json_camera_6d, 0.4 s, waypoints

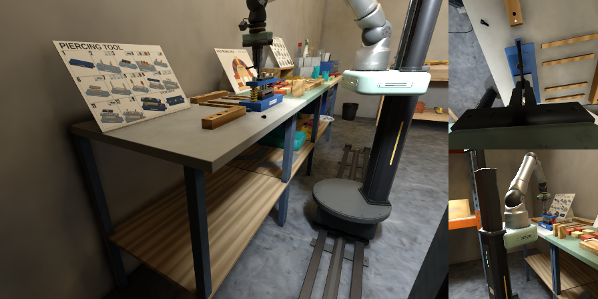R 137 -344 904, 8 90 44, -79 -21 57, 5. Base. Camera 1020, -3 -93 -38
{"arm": {"position": [0.137, -0.344, 0.904], "rotation": [-0.606, 0.390, -0.693, -0.791, -0.209, 0.574], "gripper": 0.005}, "base": [0.000, 0.000, 0.000]}

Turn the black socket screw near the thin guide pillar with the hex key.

{"arm": {"position": [0.140, -0.338, 0.908], "rotation": [-0.712, 0.345, -0.611, -0.701, -0.313, 0.640], "gripper": 0.005}, "base": [0.000, 0.000, 0.000]}
